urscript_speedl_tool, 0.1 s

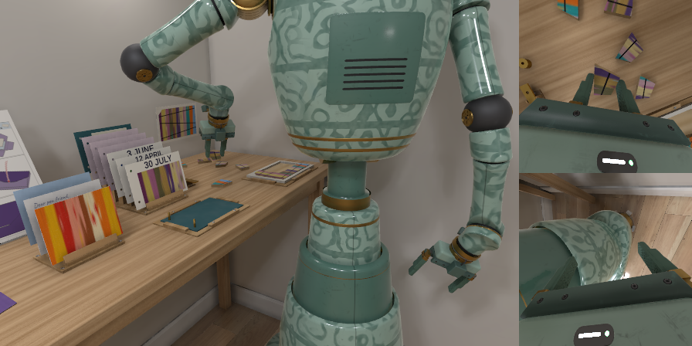R 473 571 856, -32 87 38, 91 39 -14, 110. L -162 269 1188, -18 92 35, 92 2 40, 41. Base. Camera 1139, -1 28 96, 100 2 0

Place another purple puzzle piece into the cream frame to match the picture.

speedl(in_tool([0.000, 0.000, 0.000, 0.00, 0.00, 0.00]), a=5) # right
rq_move(0) # right
speedl(in_tool([-0.112, 0.227, -0.067, -0.31, 0.03, 1.06]), a=5) # left
rq_move(170) # left
set_base([0.000, 0.000, 0.00])
